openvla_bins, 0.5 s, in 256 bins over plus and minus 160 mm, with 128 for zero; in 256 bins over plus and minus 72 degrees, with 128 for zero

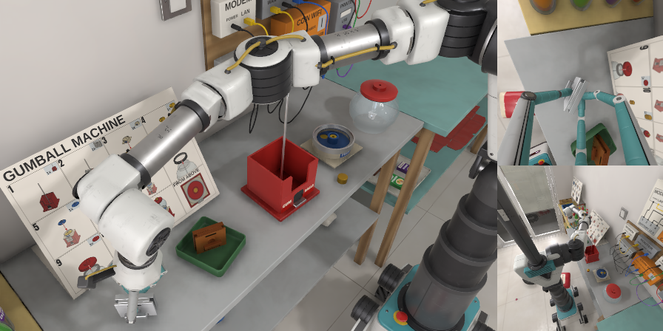R -216 250 804, -23 57 79, -2 -81 58, 12, tips 0 -24 199, 5 5 198, -3 5 199. Base. Camera 802, 0 -74 -68

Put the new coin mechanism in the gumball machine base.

172 97 114 126 105 105 21 128 128 128 129 128 128 127 127 128 128 128 128
